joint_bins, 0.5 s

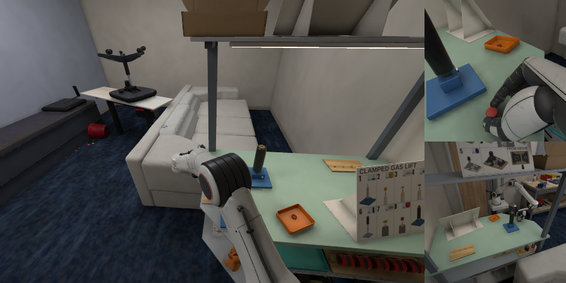R joints -33 45 83 -79 111 162, 634 115 26, 51 -48 -71, -69 -72 0, 7, tips 21 47 176, 22 88 178, 9 62 93, -14 58 83, -30 58 75. Torso joints 426. Base. Camera 31 164 692, 83 6 -56, 7 -100 0

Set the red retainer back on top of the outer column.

133 84 164 119 112 113 0 128 128 128 128 128 128 128 129 126 127 129 126 128 128 127 128 128 128 128
